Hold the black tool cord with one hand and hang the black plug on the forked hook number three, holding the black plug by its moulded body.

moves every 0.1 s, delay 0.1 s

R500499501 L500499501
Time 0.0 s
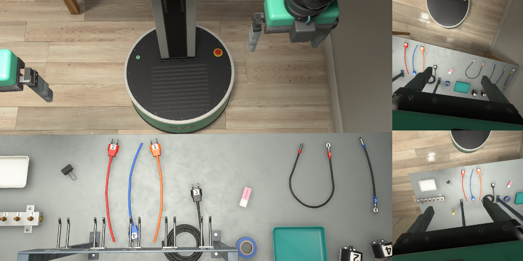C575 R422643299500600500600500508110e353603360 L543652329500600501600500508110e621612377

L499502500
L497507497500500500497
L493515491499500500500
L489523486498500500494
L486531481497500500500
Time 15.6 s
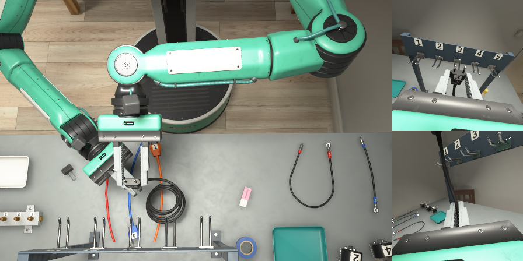C575 R468706263572491431431498428006e364720367 L472667263502537407400500498034e563644328

R500499485 L501498485
R501498480 L501498480
R500499477 L501498477
R501499476 L501498476
R501499476 L502498477
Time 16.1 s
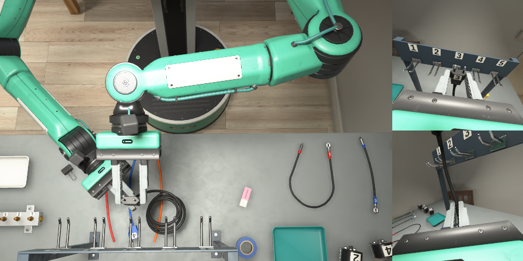C575 R468706252572491431431499428006e365713358 L472667252502537407400500498034e560645327

R501500477e505479476 L502500477
R501502478e505480478 L501502479
R500509484e506486483 L501509484
R501515491 L501515491
R501514497 L501513497
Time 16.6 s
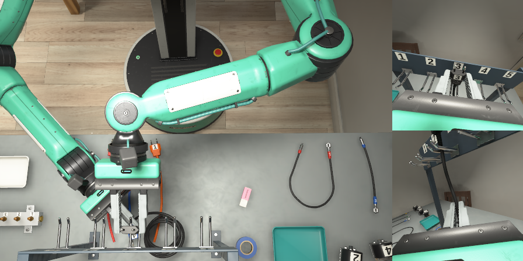C575 R468709241572491431431499428006e368706349 L472670241502537407400500498034e557648327

R501509500 L502508501
R501505502 L502504502
R501503502 L501502502
L501500501
hold
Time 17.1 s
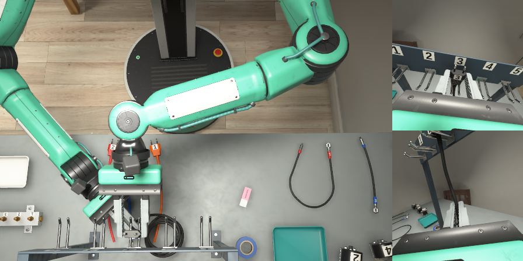C575 R468714240572491431431499428006e369706349 L472674240502537407400500498034e557650327

hold
hold
hold
hold
hold
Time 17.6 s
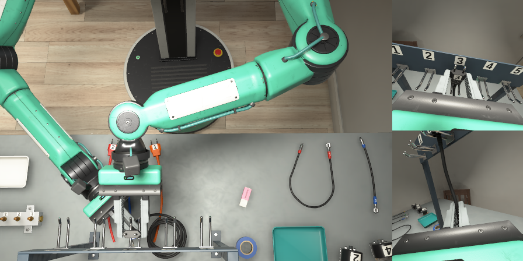C575 R468714240572491431431499428006e369706349 L472674240502537407400500498034e557650327

L501498502
hold
hold
hold
hold
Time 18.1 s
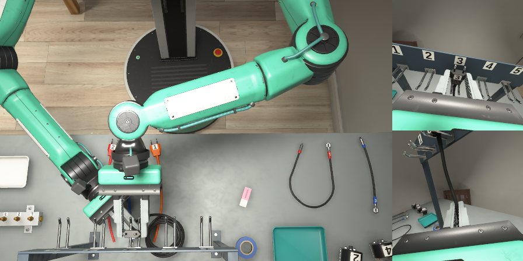C575 R468714240572491431431499428006e369706349 L472674240502537407400500498034e557650327

hold
hold
hold
hold
hold
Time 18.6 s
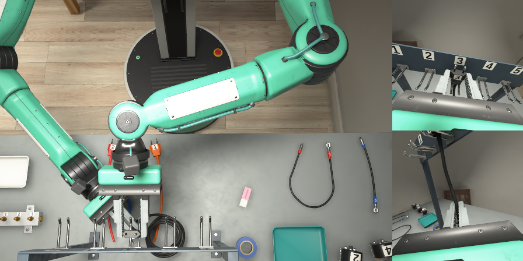C575 R468714240572491431431499428006e369706349 L472674240502537407400500498034e557650327

hold
hold
hold
hold
hold
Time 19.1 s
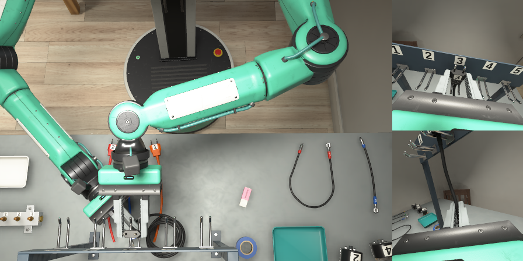C575 R468714240572491431431499428006e369706349 L472674240502537407400500498034e557650327

hold
hold
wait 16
L502498502500500500526
hold
hold
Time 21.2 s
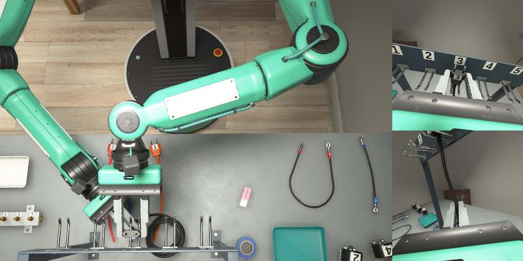C575 R468714240572491431431499428006e369706349 L472674240502537407400500498057e558649327

hold
hold
L501498504
L501496509
L501491517e504493501
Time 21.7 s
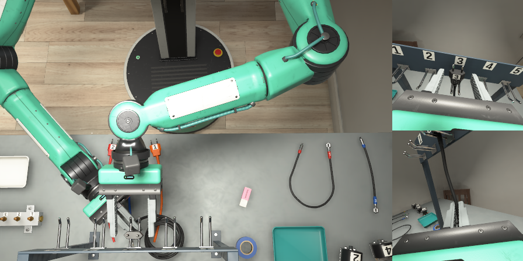C575 R468714240572491431431499428006e369706349 L472673242502537407400500498060e558649327

L501487525
L501483533
L501480539
L501481538
L502483533
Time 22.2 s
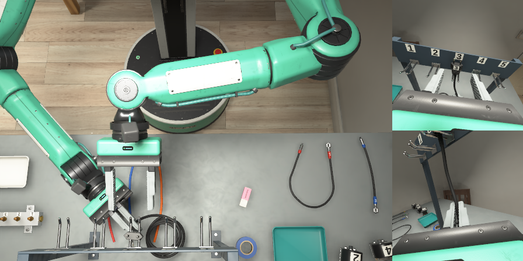C575 R468714240572491431431499428006e368707349 L472666256501537407400500499060e562644328

L501488525
R501499501500500500540 L501492517
R501499501500500500540 L501495510
R501499501500500500540
R501499502500500501521
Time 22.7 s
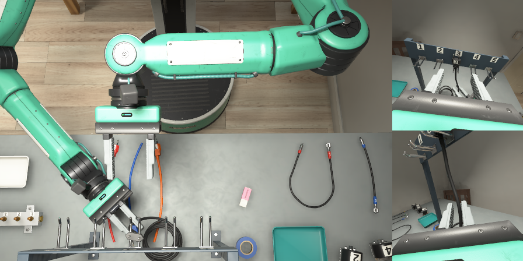C575 R468714240572491431431499428049e368707349 L472661266502537407400500498060e563642328

hold
R498499504
R495499507
R489500514
R482501521
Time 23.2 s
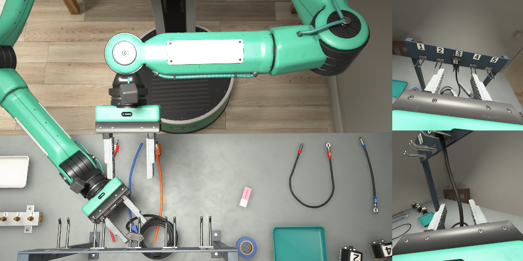C575 R465714243572492431431498428050e365707351 L472661266502537407400500498060e563642328

R475502528
R470502533499500499500
R470503532
R475502528
R483501520
